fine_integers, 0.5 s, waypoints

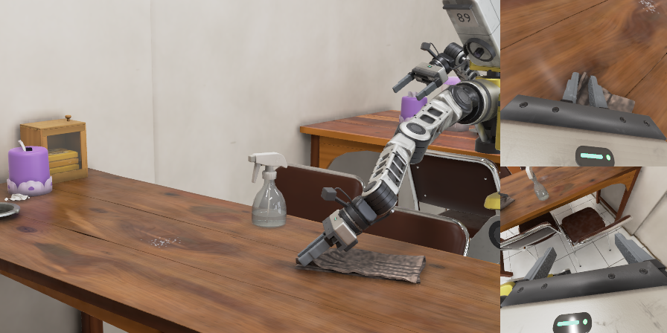R 330 -7 284, 34 76 -55, 93 -34 10, 110. L 16 881 24, 55 52 -65, 68 -73 -1, 20. Camera -1032 2164 583, 67 -71 -21, -73 -69 0
33030,-668,28351,-19472,-14353,-11251,11000,1588,88117,2382,-24225,-9508,-11095,1982

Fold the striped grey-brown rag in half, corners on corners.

33024,-661,28360,-19474,-14353,-11254,11000,339,88748,4808,-23709,-10250,-10937,1981
